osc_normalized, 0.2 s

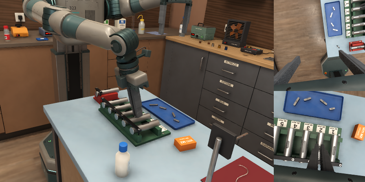R 836 -83 69, 4 25 -97, 100 0 4, 7. L 643 222 314, 0 0 -100, 0 -100 0, 128. Camera 1402 -497 451, -75 53 -39, 56 83 7

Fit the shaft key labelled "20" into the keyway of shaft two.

[-0.002, 0.003, -0.025, 0.000, 0.000, 0.000, 1.00, 0.000, -0.001, 0.000, 0.000, 0.000, 0.000, -1.00]
